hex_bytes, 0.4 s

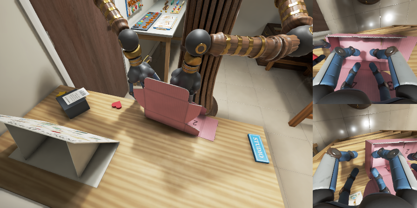R -43 518 558, 24 96 -11, 32 -19 -93, 66, tips 0 -43 179, 43 0 179, 0 43 179, -43 0 179. L 109 486 483, -10 99 4, 94 8 33, 48, tips 0 34 179, 33 0 179, 0 -34 179, -34 0 178. Base. Camera 1396, 0 73 69, 100 0 0

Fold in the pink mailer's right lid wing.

8008008008008008009E080080080080D7F68018008008008008008007D679DA607F080A7FEC10800800800800800800800800800800800800800800800
